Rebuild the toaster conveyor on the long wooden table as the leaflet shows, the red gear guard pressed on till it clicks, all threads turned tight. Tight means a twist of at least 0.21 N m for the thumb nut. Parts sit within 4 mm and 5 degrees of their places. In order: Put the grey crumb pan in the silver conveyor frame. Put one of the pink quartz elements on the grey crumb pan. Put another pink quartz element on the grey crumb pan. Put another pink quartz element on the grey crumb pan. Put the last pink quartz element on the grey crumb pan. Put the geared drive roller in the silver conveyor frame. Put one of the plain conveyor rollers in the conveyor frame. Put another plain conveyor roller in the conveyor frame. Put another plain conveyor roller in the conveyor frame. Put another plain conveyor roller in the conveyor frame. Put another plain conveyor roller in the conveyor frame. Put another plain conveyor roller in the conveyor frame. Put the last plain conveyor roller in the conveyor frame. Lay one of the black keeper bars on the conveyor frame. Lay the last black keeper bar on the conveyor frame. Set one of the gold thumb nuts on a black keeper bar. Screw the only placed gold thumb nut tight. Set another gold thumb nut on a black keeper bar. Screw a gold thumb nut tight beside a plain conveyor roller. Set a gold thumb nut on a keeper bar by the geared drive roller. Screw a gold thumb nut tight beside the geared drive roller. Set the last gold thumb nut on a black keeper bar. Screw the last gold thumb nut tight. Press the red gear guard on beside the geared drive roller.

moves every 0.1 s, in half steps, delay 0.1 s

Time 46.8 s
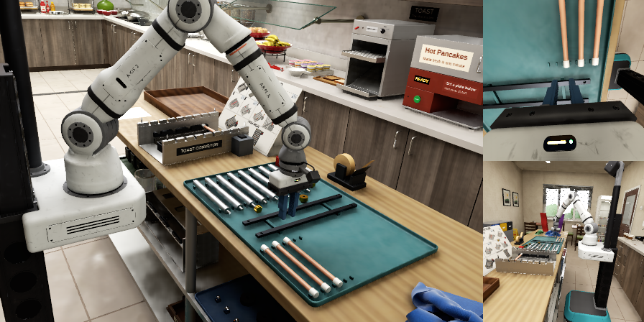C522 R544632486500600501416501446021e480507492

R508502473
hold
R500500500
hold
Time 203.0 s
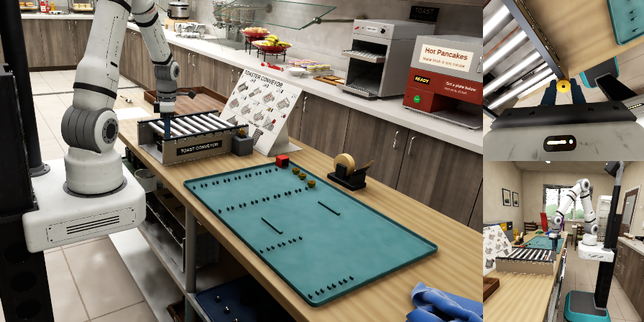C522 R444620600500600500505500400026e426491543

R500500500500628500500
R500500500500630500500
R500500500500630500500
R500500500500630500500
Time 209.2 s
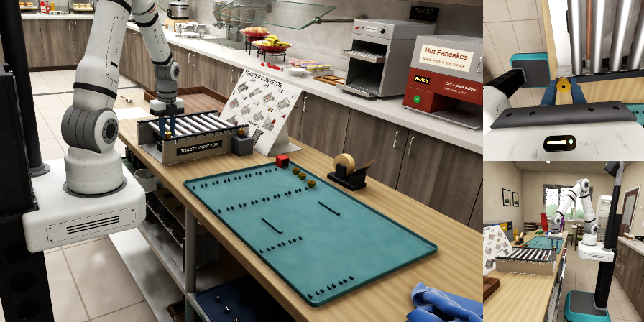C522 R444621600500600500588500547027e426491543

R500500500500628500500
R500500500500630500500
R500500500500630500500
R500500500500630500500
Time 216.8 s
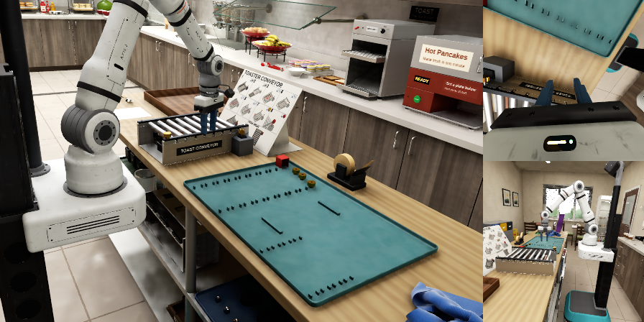C522 R486614595499600501457500410040e445494541

R608528485499436497500
R608528485501436498500
R608526485501436498500
R610526484500436500500
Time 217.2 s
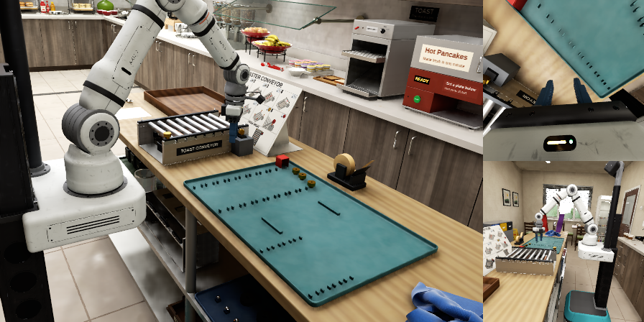C522 R508619592499600501500501400040e459502543

R608528485498436499500
R608528485501436498500
R608526485501436498500
R609526483501436498500
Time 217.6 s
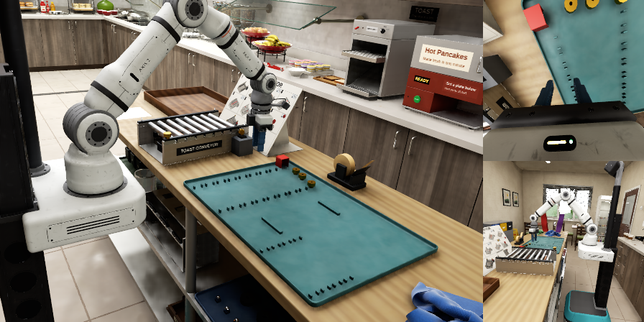C522 R530625590499600501543501410040e473513545

R609526483499436497500
R608526485499438497500
R602524487501440498500
R593524487500444500500
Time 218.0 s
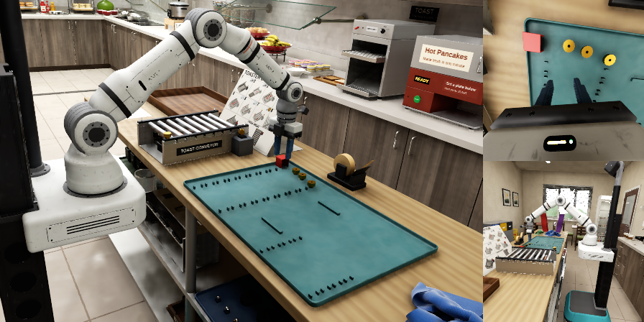C522 R550629587500600500574500432040e482523545

R573518489501456498500
R550512492501470498500
R524504495501486498500
hold
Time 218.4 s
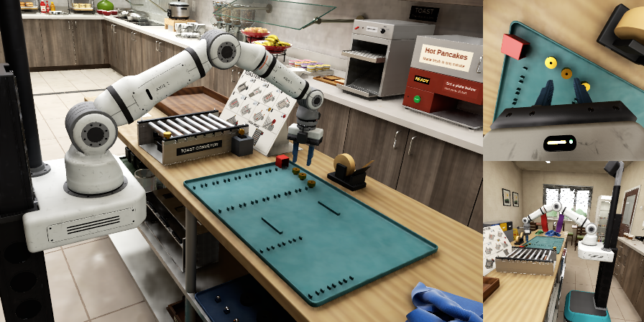C522 R566633585500600501592501460040e492536544

hold
hold
hold
R500500500
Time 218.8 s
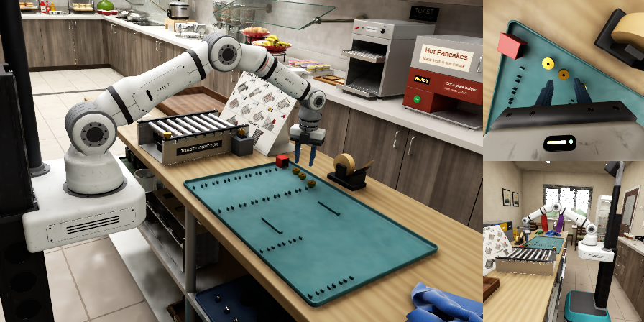C522 R566633585500600501592500460040e492536544

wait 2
R500518500
R500536500
R500548500
R502546501
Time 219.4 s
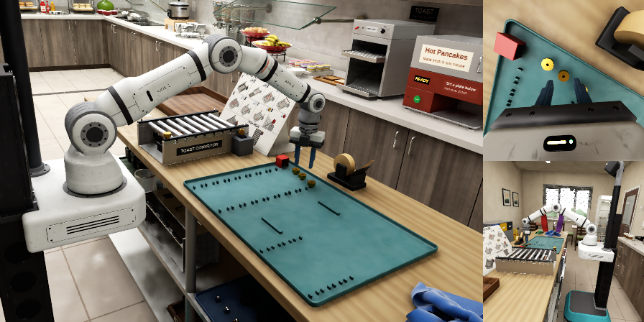C522 R566637585500600501592500460040e493538545

R500542500
R500536500
R500522500
hold
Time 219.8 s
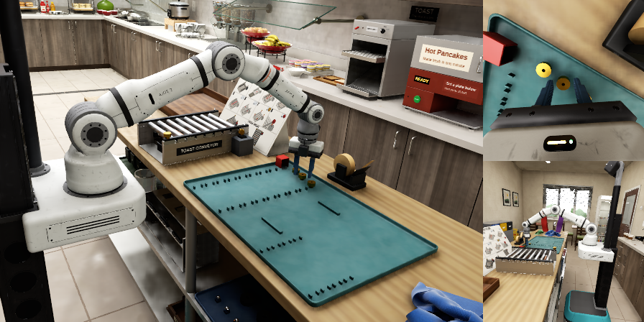C522 R566645585500600501592500460040e495542546

hold
R498498499500498500460
hold
hold
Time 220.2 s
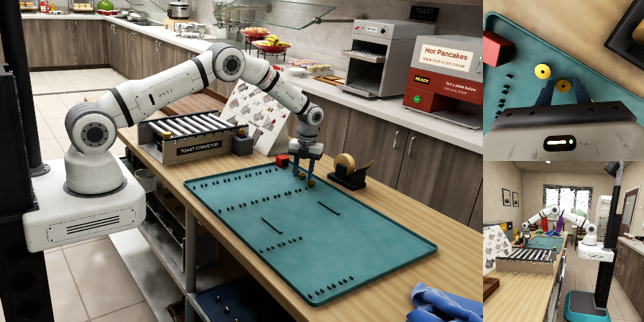C522 R566646585500600501592500461036e495543546

R500500500
hold
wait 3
R500472500
R497444503500498500500
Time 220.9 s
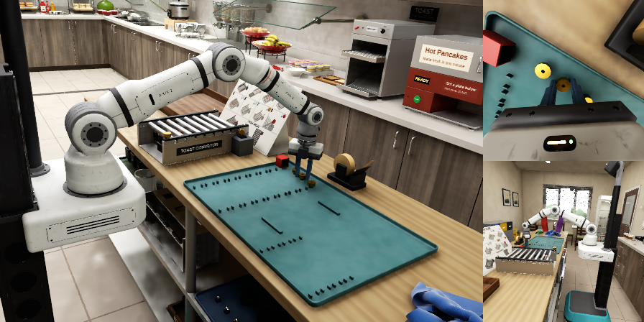C522 R566646585500600501592500461027e495542546

R475418511500484500500
R446416522500468500500
R420426532500450500500
R401444539500438500500
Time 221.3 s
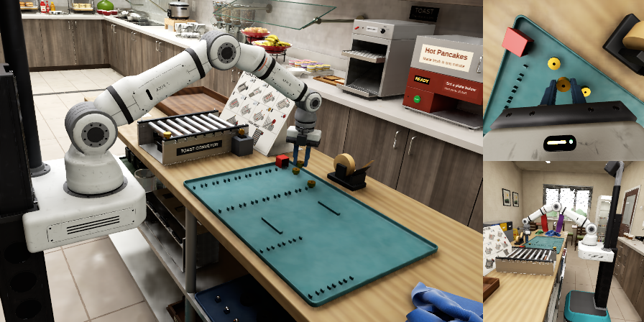C522 R560631588500600501597500475027e486528546

R393456542500432500500
R393458544499432502500
R393456542499432502500
R393458542499432502500
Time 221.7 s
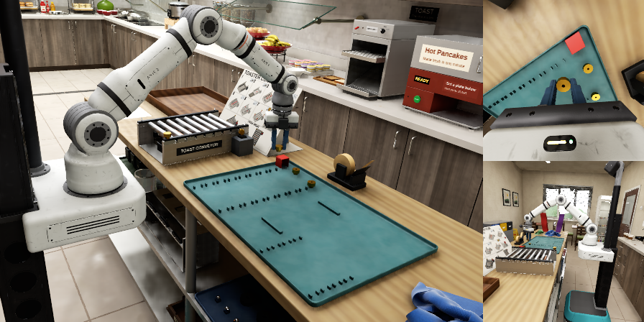C522 R541623595500600501599500515027e476518547

R393458544500432500500
R393460544500432500500
R393464544500432500500
R391470543499432502500
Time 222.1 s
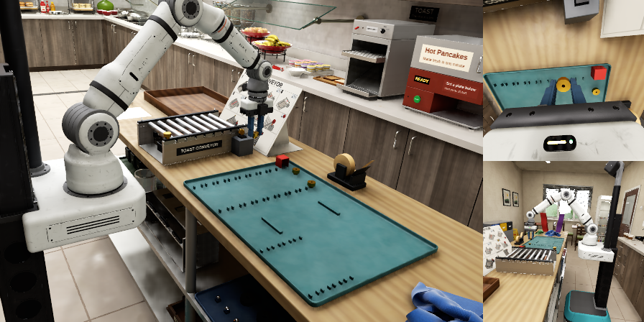C522 R519615603500600501581499559027e462507549

R390476545499432502500
R387480546500432500500
R387486546500432500500
R387492546500432500500
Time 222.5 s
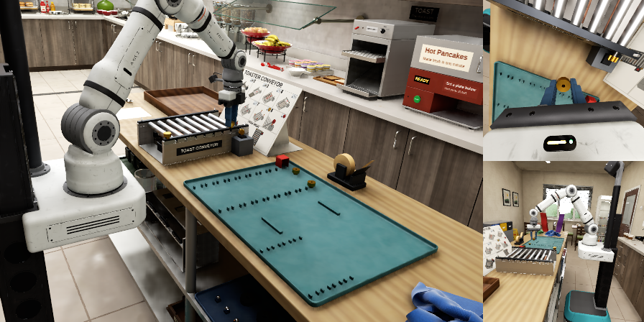C522 R497610612500600500544500590027e450501550

R387496546499432502500
R387498546499432502500
R388496544499432502500
R388496544502432501500
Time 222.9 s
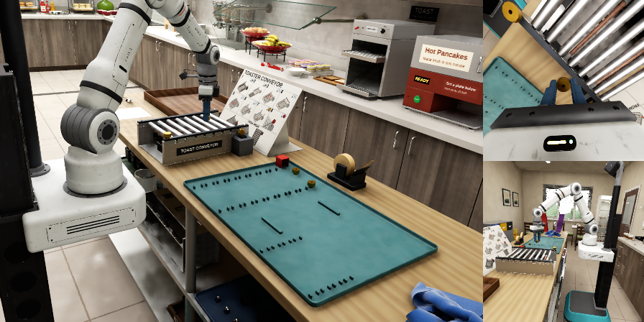C522 R474609621500600500498500600027e439498552

R387498546502432501500
R387498546500432500500
R387498546499432502500
R387498546499434502500
